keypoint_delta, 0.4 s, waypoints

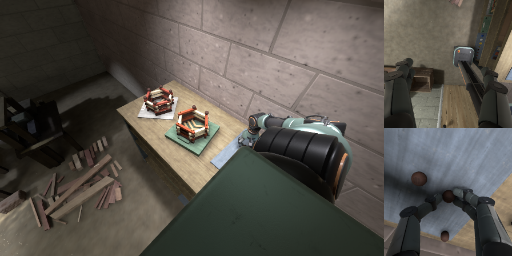R 334 788 513, 0 100 0, -96 0 27, 19, tips 0 -19 145, 12 17 147, -12 17 147. L -481 241 -94, 0 100 0, 71 0 71, 126, tips 0 75 145, 12 -74 147, -12 -74 147. Base. Head -45 50. Camera 1683, 0 77 64, 100 0 0

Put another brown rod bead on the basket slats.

R500496500482501505518501495t500517493i500487495m500487495 L501500500 B500500500 E501500
